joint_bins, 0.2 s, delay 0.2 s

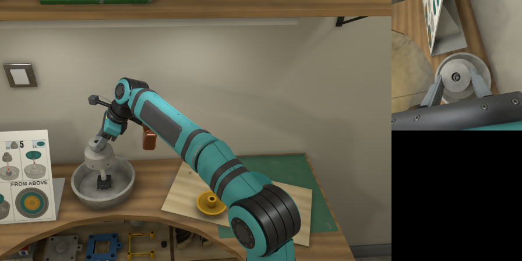R joints -55 15 79 30 69 115, 451 728 217, -21 51 -83, 92 39 0, 51. Camera -332 165 1034, 74 22 -64, 31 -95 3

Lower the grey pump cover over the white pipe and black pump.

128 129 137 131 119 122 94
